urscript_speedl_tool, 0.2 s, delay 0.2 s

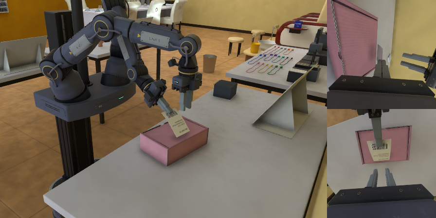R 94 414 921, 0 100 0, 72 0 69, 22. L 36 465 980, 60 50 -62, 34 -87 -36, 0. Base. Camera 1409, 1 42 91, 100 -3 0

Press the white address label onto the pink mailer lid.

speedl(in_tool([0.026, 0.001, 0.165, 0.00, 0.00, 0.00]), a=5) # right
rq_move(205) # right
speedl(in_tool([0.001, -0.138, 0.010, 0.00, 0.00, 0.00]), a=5) # left
rq_move(255) # left
set_base([0.000, 0.000, 0.00])
